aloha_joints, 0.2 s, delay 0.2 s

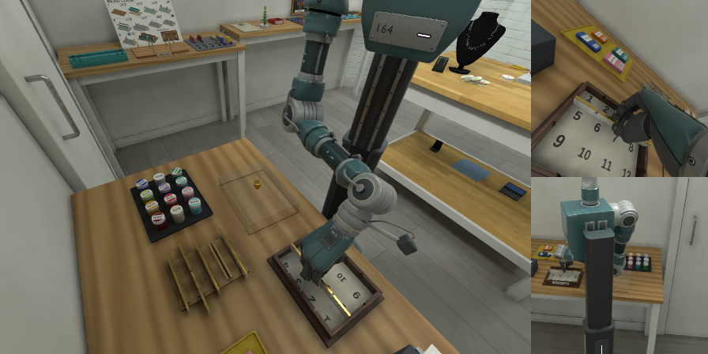R joints 13 1 -53 88 -26 -85 76, 453 71 48, 3 0 -100, 92 -38 3, 0, tips 15 40 124, 24 53 125, 6 54 125, -10 40 61, -20 38 54. Torso joints 901. Base. Camera 735 96 586, -61 -38 -69, -56 83 4
[0.229, 0.022, -0.929, 1.535, -0.457, -1.477, 1.332, 0.00, 0.015, 0.040, 0.124, 0.024, 0.053, 0.125, 0.006, 0.054, 0.125, -0.010, 0.040, 0.061, -0.020, 0.038, 0.054, 0.901, 0.000, 0.000, 0.000]

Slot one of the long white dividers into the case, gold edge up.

[0.232, 0.026, -0.954, 1.515, -0.474, -1.464, 1.365, 0.00, 0.017, 0.052, 0.120, 0.022, 0.046, 0.123, 0.005, 0.048, 0.122, -0.010, 0.040, 0.062, -0.020, 0.038, 0.054, 0.902, 0.000, 0.000, 0.000]
